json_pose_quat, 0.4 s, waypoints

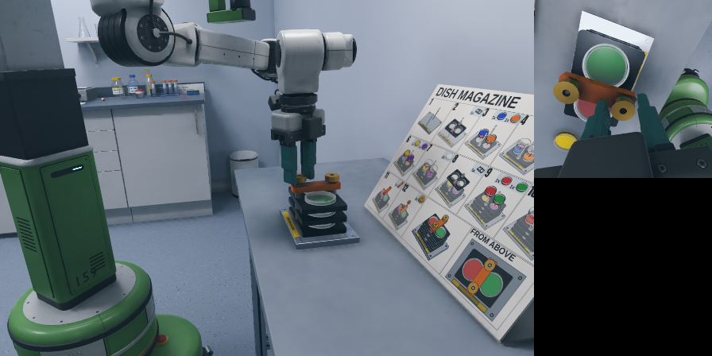R 630 83 115, 0 0 -100, -37 -93 0, 35. Base. Camera 922 -524 333, -49 81 -31, 86 50 -4
{"arm": {"position": [0.630, 0.083, 0.115], "rotation": [0.002, 0.982, -0.188, 0.000], "gripper": 0.035}, "base": [0.000, 0.000, 0.000]}

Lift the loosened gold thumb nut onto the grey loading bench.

{"arm": {"position": [0.630, 0.083, 0.116], "rotation": [0.001, 0.805, -0.593, -0.001]}}
